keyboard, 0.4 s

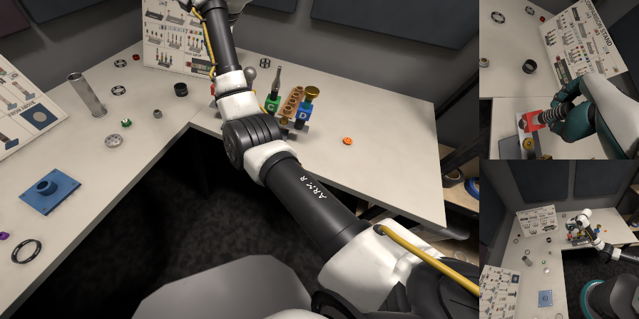R -59 303 588, 3 100 1, -48 1 88, 16, tips 15 29 124, 24 59 125, 6 61 124, -10 43 56, -22 41 51. Base. Head -18 48. Camera 543, 3 81 58, 100 -3 0

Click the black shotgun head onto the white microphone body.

> a1 r8 w1 x15
